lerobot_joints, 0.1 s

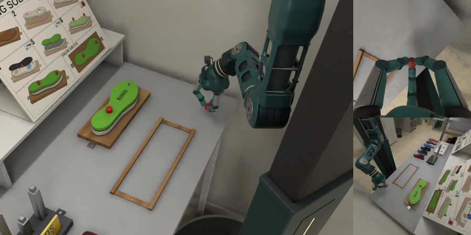R joints 30 -14 104 39 -74 104, 331 -63 66, 5 -1 -100, -77 -64 -3, 15, tips 0 -16 152, 13 7 151, -14 8 152. Torso joints 836. Base. Camera -366 593 934, 57 -43 -71, -54 -84 8
{"j1.pos": 29.7, "j2.pos": -14.0, "j3.pos": 103.6, "j4.pos": 39.5, "j5.pos": -74.3, "j6.pos": 104.1, "grip.pos": 10, "thumb_x.pos": 0.0, "thumb_y.pos": -16.3, "thumb_z.pos": 151.6, "index_x.pos": 12.6, "index_y.pos": 7.3, "index_z.pos": 151.4, "middle_x.pos": -14.3, "middle_y.pos": 8.2, "middle_z.pos": 151.7, "t1.pos": 835.9, "forward.pos": 0.0, "left.pos": 0.0, "turn_left.pos": 0.0}

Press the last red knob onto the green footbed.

{"j1.pos": 23.2, "j2.pos": -15.5, "j3.pos": 110.1, "j4.pos": 40.1, "j5.pos": -70.1, "j6.pos": 108.0, "grip.pos": 10, "thumb_x.pos": 0.0, "thumb_y.pos": 8.3, "thumb_z.pos": 136.8, "index_x.pos": -16.9, "index_y.pos": -9.9, "index_z.pos": 128.2, "middle_x.pos": 16.8, "middle_y.pos": -10.2, "middle_z.pos": 127.5, "t1.pos": 835.9, "forward.pos": -0.1, "left.pos": 0.0, "turn_left.pos": 0.0}
